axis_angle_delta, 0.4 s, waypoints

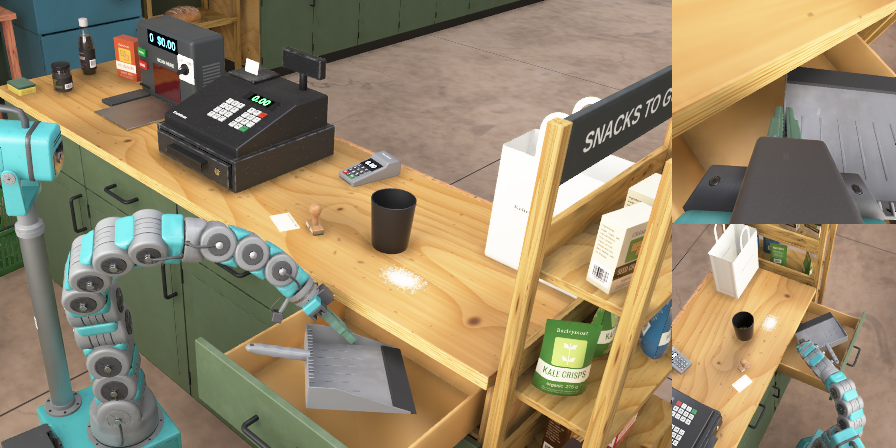R 457 -351 130, 51 -49 -71, -55 -82 16, 3. Camera -391 -1344 1181, 54 67 -50, 80 -60 4

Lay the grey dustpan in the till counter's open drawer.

position: 2.0 -1.1 -6.2; rotation: 0.40 -0.79 -0.47 9.7; gripper: 0.0
